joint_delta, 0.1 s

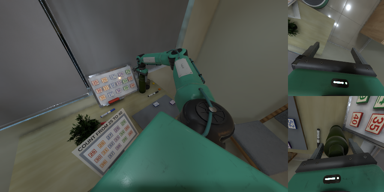R joints 91 60 -116 53 -74 70 -104, 632 -666 919, 0 0 -100, 100 7 0, 84. L joints 154 66 -134 93 114 -105 21, 504 497 1304, 0 0 -100, 0 100 0, 110. Torso joints 695. Base. Head -50 45. Camera 107 -63 1488, 45 -54 -71, -77 -64 0

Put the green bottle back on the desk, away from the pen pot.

R499498500498501501499471 B500500500
